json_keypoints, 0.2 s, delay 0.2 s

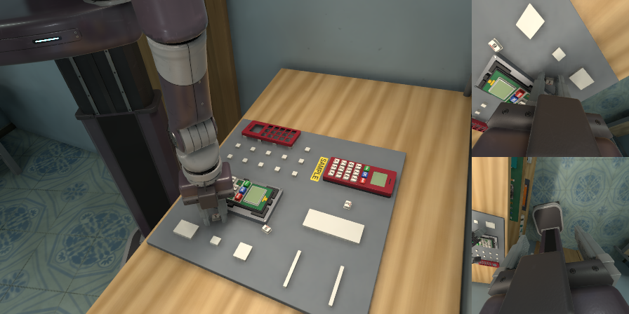R 341 -77 287, 0 0 -100, 0 -100 0, 94. L 288 315 30, 0 0 -100, 13 -99 0, 24. Base. Camera 716 427 572, -74 -9 -67, -1 99 -12
{"right": {"points": [341.5, -76.6, 406.8, 341.3, -19.7, 286.7, 341.3, -133.7, 286.9]}, "left": {"points": [288.4, 315.5, 149.9, 290.9, 293.0, 30.0, 284.9, 336.8, 29.8]}, "base": [0.0, 0.0, 0.000]}

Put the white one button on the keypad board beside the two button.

{"right": {"points": [341.5, -76.7, 406.8, 341.4, -19.8, 286.8, 341.4, -133.8, 286.8]}, "left": {"points": [288.0, 314.7, 149.9, 289.6, 298.7, 30.0, 285.4, 329.6, 29.9]}}
